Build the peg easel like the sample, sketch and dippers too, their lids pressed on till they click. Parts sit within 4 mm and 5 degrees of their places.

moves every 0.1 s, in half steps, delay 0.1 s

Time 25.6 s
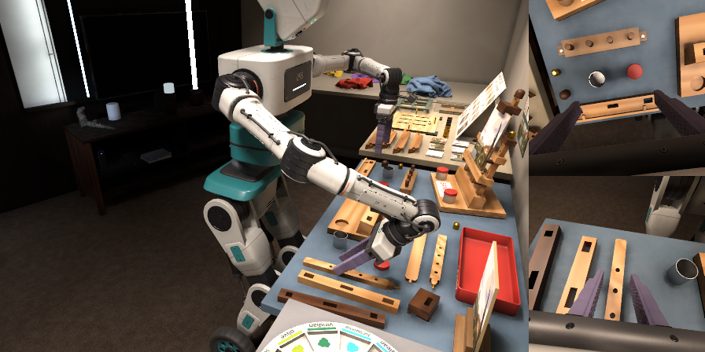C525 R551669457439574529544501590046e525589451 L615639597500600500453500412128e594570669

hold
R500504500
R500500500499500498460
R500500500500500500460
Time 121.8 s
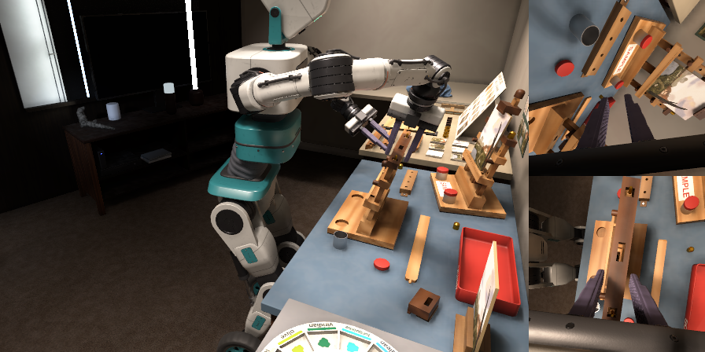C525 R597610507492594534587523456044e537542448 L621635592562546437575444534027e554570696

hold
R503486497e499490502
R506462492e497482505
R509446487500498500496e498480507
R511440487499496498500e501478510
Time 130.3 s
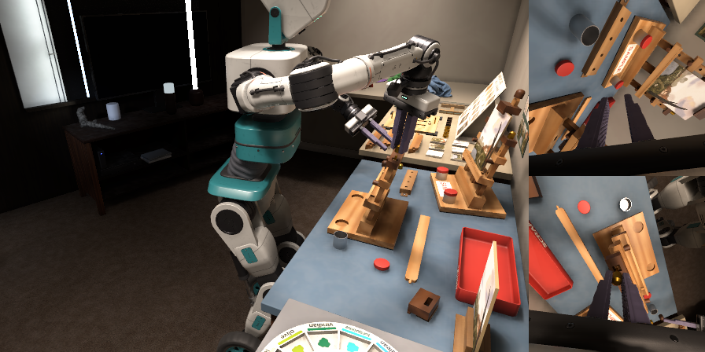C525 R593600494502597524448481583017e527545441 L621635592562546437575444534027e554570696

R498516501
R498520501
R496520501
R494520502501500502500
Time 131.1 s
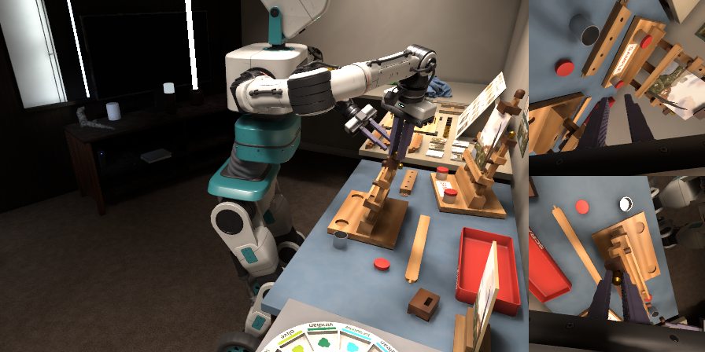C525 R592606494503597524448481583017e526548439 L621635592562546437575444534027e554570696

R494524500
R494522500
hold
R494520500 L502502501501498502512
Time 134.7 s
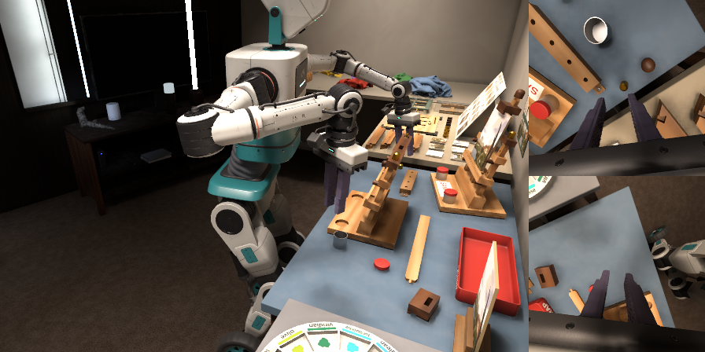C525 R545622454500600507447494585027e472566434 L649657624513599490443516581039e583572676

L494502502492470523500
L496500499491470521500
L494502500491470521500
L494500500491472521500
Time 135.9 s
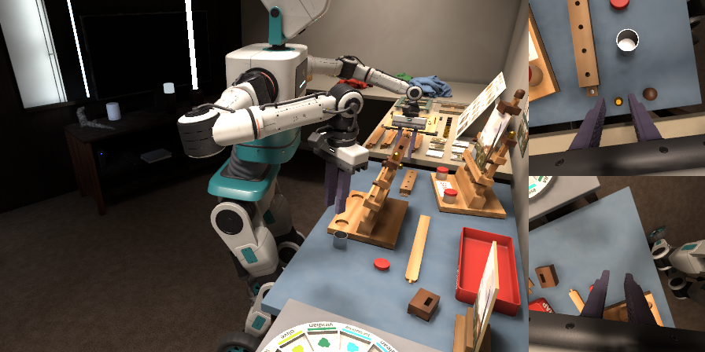C525 R545622454500600507447494585027e472566433 L646662624488597477411500545039e588576668

hold
hold
hold
L500498500
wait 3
L499516502
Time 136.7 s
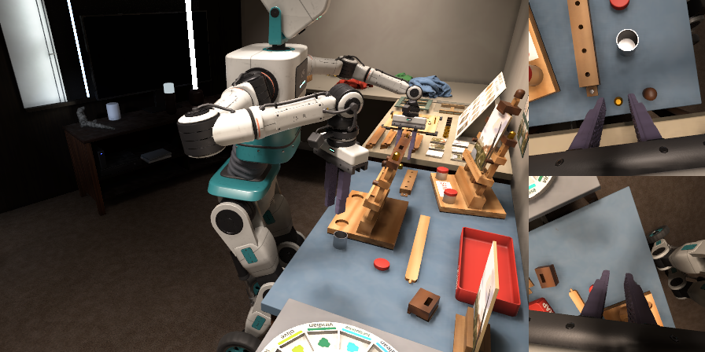C525 R545622454500600507447494585027e472566433 L646662624488597477411500545039e588576668

L499532504500502500500
L499536502
L500532500
L500528500
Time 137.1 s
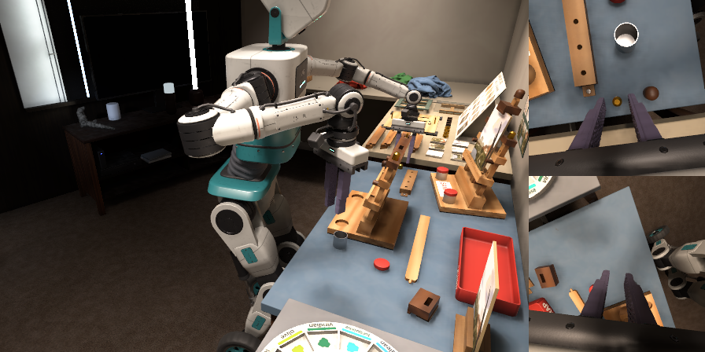C525 R545622454500600507447494585027e472566433 L646669624488597477411500546039e589579667

L500524500
L500514500
hold
hold
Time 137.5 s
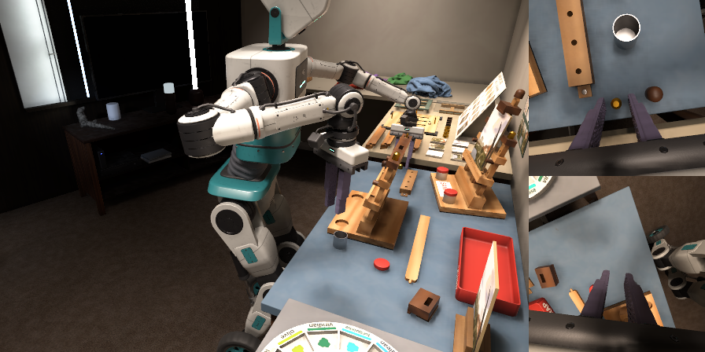C525 R545622454500600507447494585027e472566433 L646672624488597477411500546039e589581666

L500500500500500500460
hold
hold
hold
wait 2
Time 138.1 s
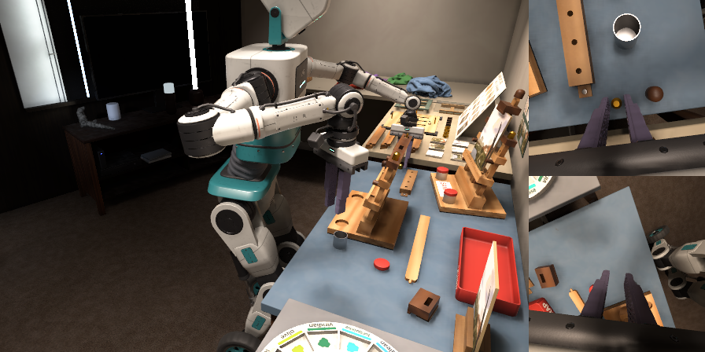C525 R545622454500600507447494585027e472566433 L646672624488597477411500546017e589581666

L500494500
L499472498
L498448494e497470513
L494434479501498502500
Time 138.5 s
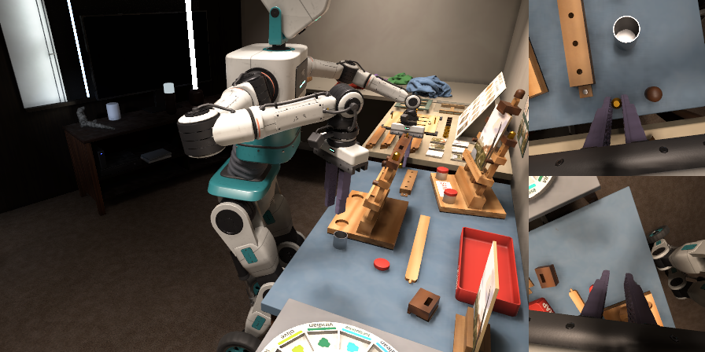C525 R545622454500600507447494585027e472566433 L646668624488597477411500546017e588578667

L490428463502496501500
L485430444503496503500
L479432429501494504500
L479434421501492504500
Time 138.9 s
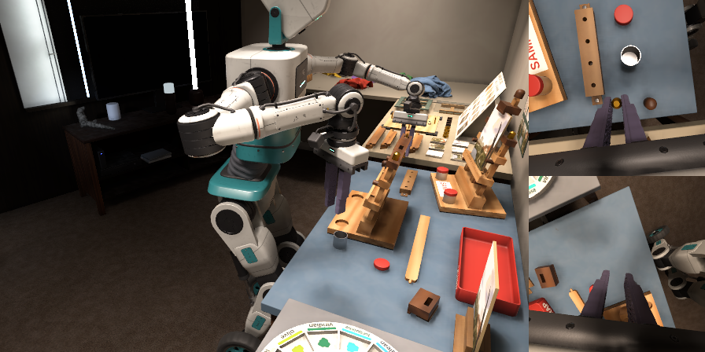C525 R545622454500600507447494585027e472566433 L644653614488597478410498543017e589571667

L479434421501492504500e517470477
L479434423501494504500e518468473
L479434423502494501500e519474470
L477434423503492503500e517470464
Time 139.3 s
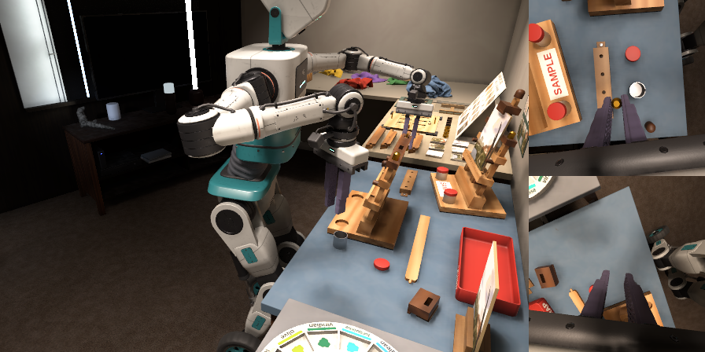C525 R545622454500600507447494585027e472566433 L638636595487597479407496537017e593565661

L477432423501492504500
L479432423501494504500
L479434421501494502500
L479436421502492501500
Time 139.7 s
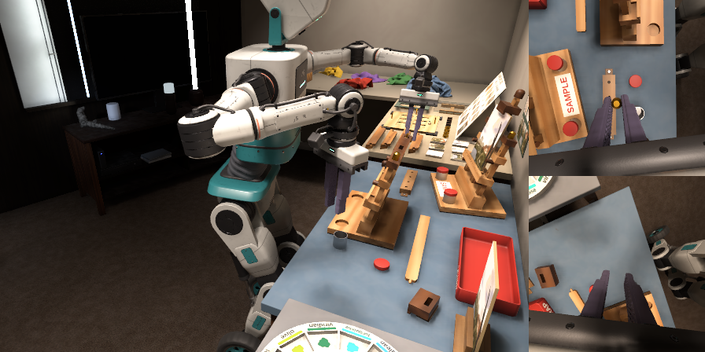C525 R545622454500600507447494585027e472567433 L634623580486597480406493533017e597559651

L477436421503490503500
L473438420503486505500e512462437
L470442419503482505500e509462433
L466448418506478507500e506468428
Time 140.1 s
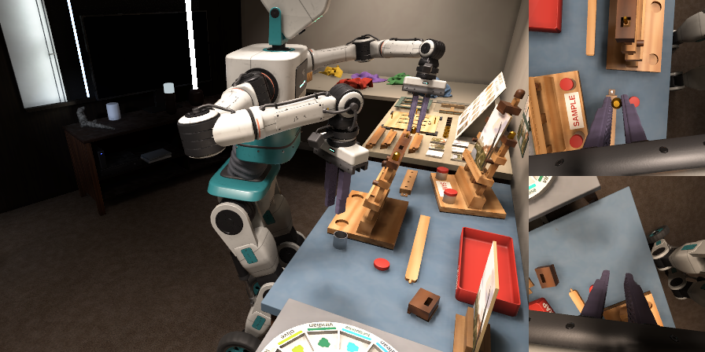C525 R545622454500600507447494585027e472566433 L628609562485597481403490523017e600551637

L463452417506474509500e501470425
L461454415507472511500e495468421
L462462421507472511500e492472423
L469490444506478507500
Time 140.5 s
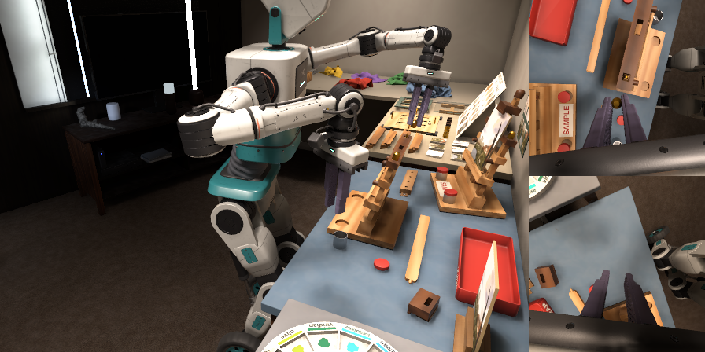C525 R545622454500600507447494585027e472566433 L620598543482597483402482503017e600544619

L478518471503488503500
L487520491501494502500
hold
hold
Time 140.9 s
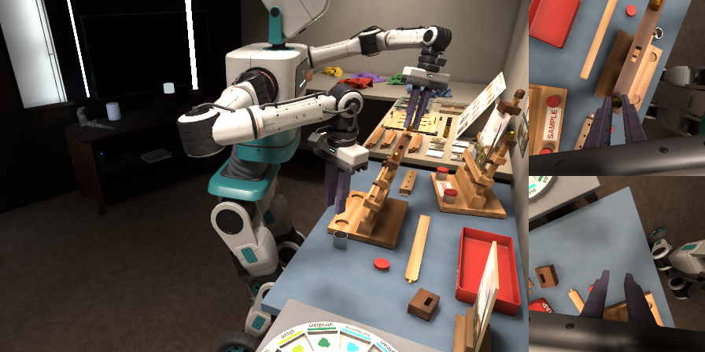C525 R545622454500600507447494585027e472566433 L616600538481597484402480493017e600545617

hold
L501508502498500499500
L499516502
L497520503
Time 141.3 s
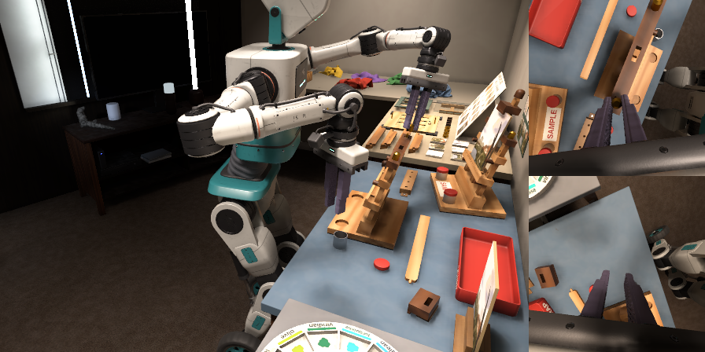C525 R545622454500600507447494585027e472566433 L616602538482597483402481494017e600546618

L497518503
L495518503
L495524505502502499500
L495528505
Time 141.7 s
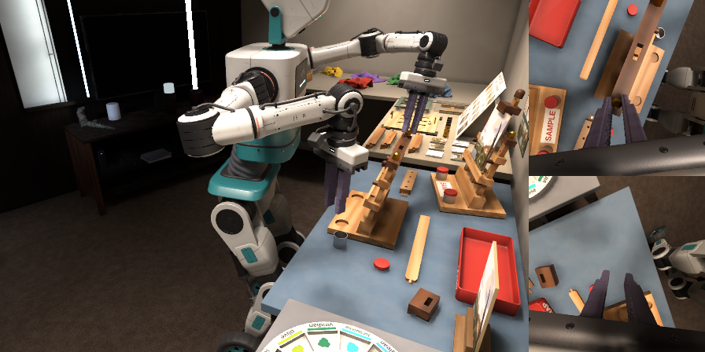C525 R545622454500600507447494585027e472566433 L615604538482597482402481494017e600547620

L495532505
L495526505
hold
L497522503505500503500
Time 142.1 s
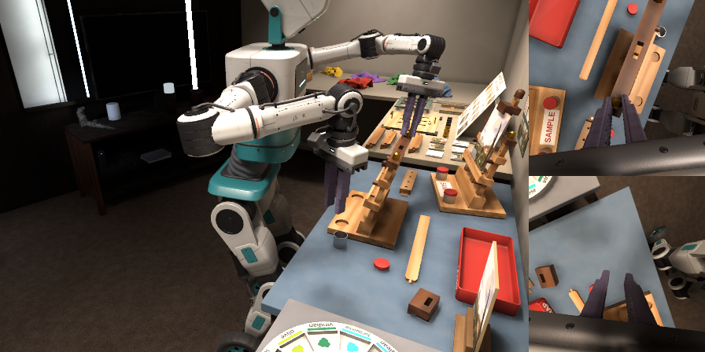C525 R545622454500600507447494585027e472566433 L615606538483597482402481494017e601548621

hold
hold
L499512502
L499504502504500501510
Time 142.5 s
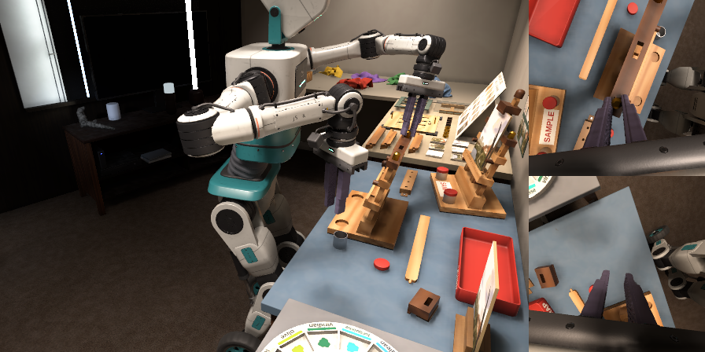C525 R545622454500600507447494585027e472566433 L615606538482597483402481494017e601548620

L501502502502500499509
hold
hold
R504502501499500498525 L500496500
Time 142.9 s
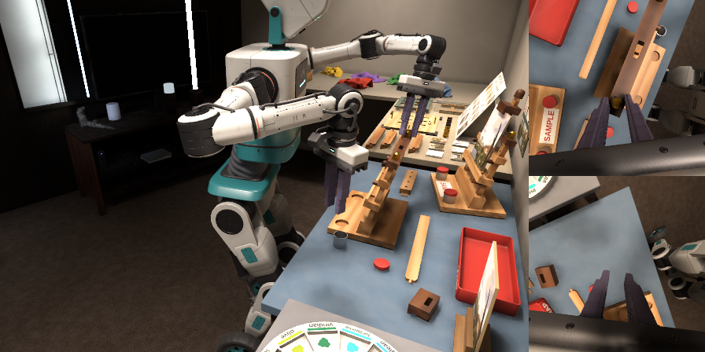C525 R545622454500600507447494585027e472566433 L615606539482597483402481494026e601548620

R526516503503494495500 L504476501
R552532509507486494500 L509456502
R575546511508482490500 L511452511502500499500e491472498
R589552514509478487500 L512460528504500499500e492472510
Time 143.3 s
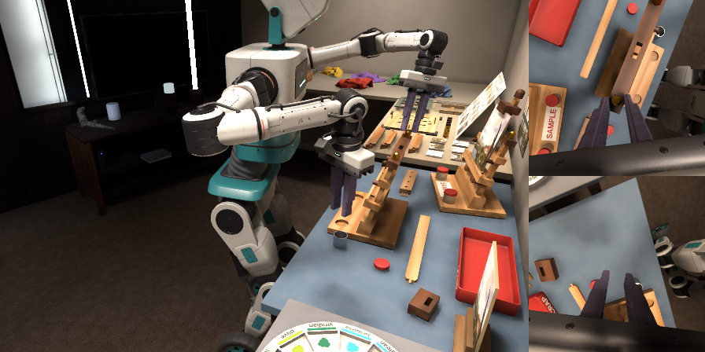C525 R553627455503599511441493580027e479565432 L616600539482597484402481494026e600544619

R591554515511476487500 L509492558505500495500e500490546
R591554517510476485500 L506528583506502492500e502506576
R591554517510478485500e570492498 L505546596506502492500e498514587
R593554515510478485500e575494503 L505546596507500494500e494514585
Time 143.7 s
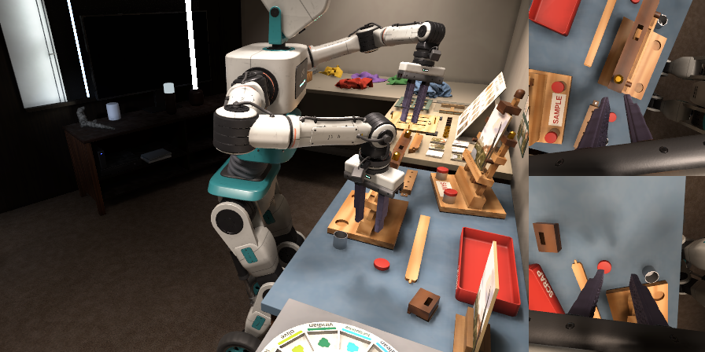C525 R573639458510598520427494568052e496563430 L618601553487598488401486494026e599544634

R594552512510476485500e578504506 L505544596509500494500
R591556515512476484500e582516511 L505544596508502492500
R591554515512478484500 L504544594508502492500
R585554515508480485500 L504544594509500494500
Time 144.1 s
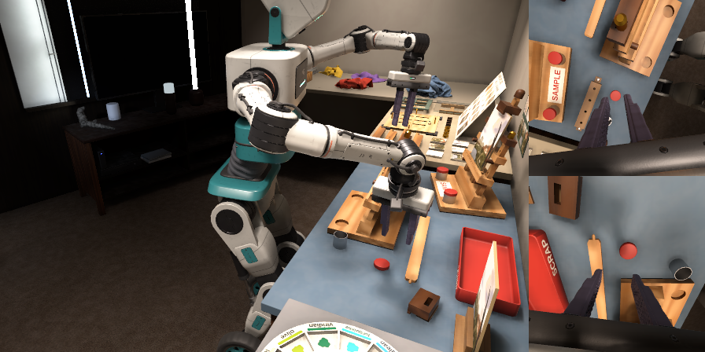C525 R593651461515594531416496553052e514566433 L619610575493599493400493494026e596548652

R559552511505486488500 L504542594509500494500
R532546504504492493500 L504540592508500492500
R513528501 L501532574507500494500e472508551
L502524553505502497500
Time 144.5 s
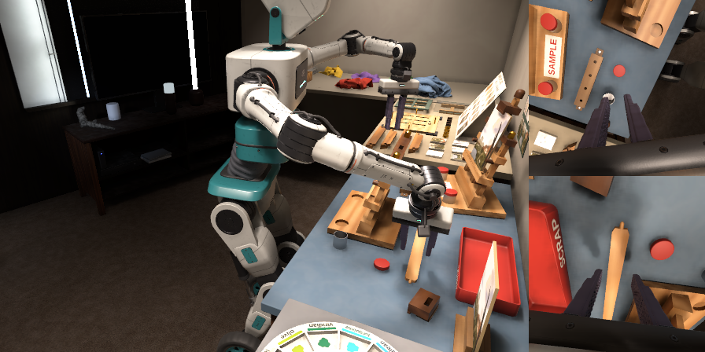C525 R604662463518591537411499545052e523572436 L620620595499600498400499493026e589552666

L503512528
L500504508502500499500
hold
hold
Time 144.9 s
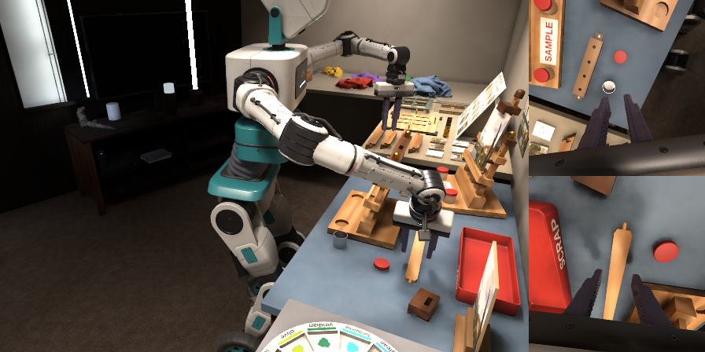C525 R604662463518591536411500545052e523572436 L620622600500600500400500494026e588552668

R500514500
R502530501
R502534501
R500530500
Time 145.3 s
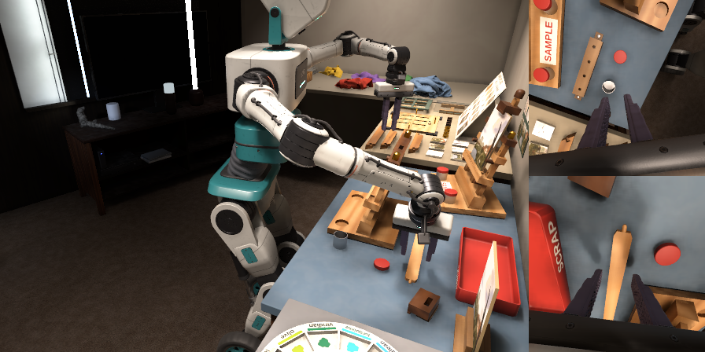C525 R605666463518591536411500545052e524574437 L620622600500600500400500494026e588552668

R500526500
R500522500
R500514500
hold
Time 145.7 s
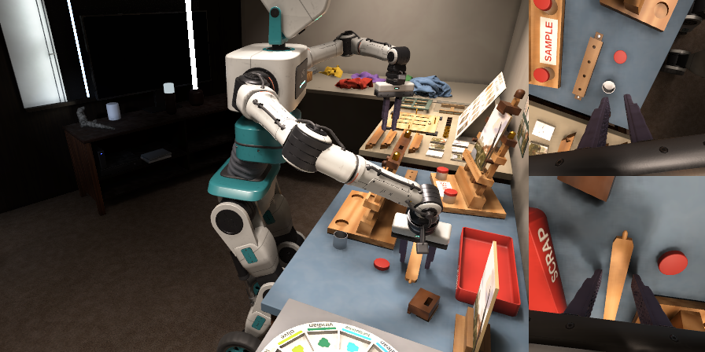C525 R605672463518591537411500545052e525577438 L620622600500600500400500494026e588552668

hold
R500500500498500501460
R500500500500500500460e504492501
R500500500500500500460
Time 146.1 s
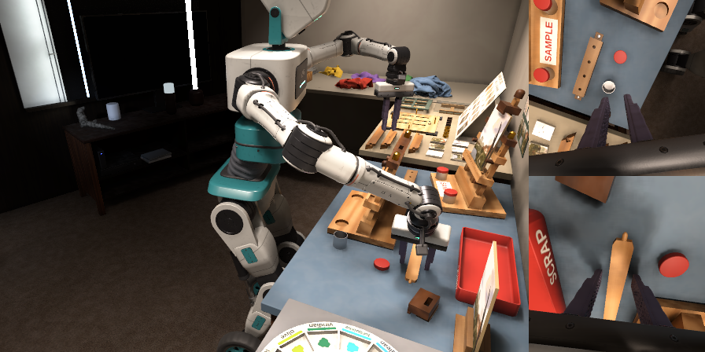C525 R605672463518591536411500545052e525576438 L620622600500600500400500494026e588552668

hold
R498500501500500500465
hold
R500496500
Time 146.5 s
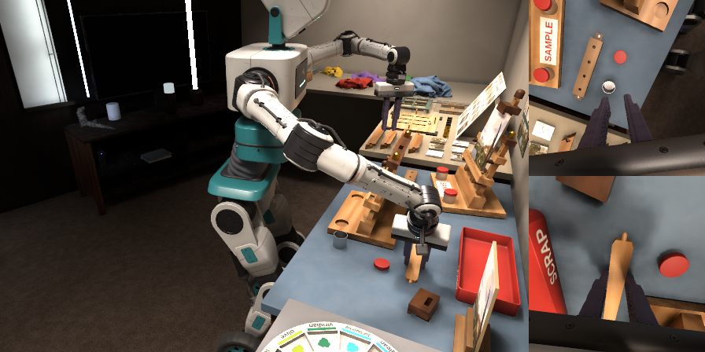C525 R605672463519591536411500545029e525576438 L620622600500600500400500494026e588552668

R500472500
R501444498
R500424492500498500500
R496414486499496498500
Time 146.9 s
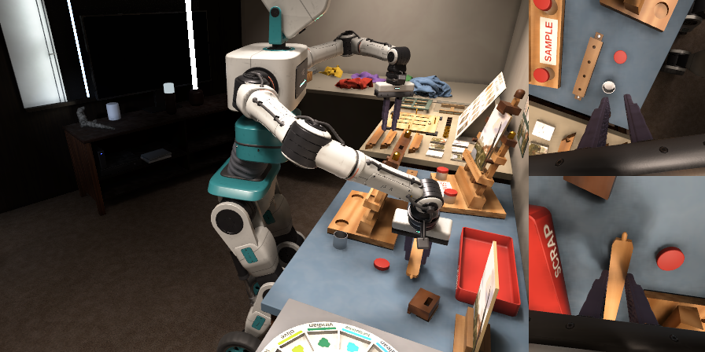C525 R605664463518592536411500545029e523571436 L620622600500600500400500494026e588552668

R495404481499496498500
R493398473499496498500e475460490 Le500502500
R492396471499494498500e480460493
R492396471499494498500e480466495
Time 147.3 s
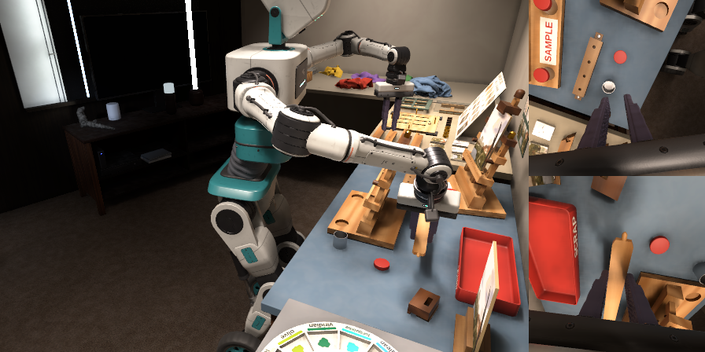C525 R603642458519592535409503542029e517563434 L620622600500600500400500494026e588552668

R495396472497494497500
R493396473497494497500
R492396477498494499500
R491396484497492497500
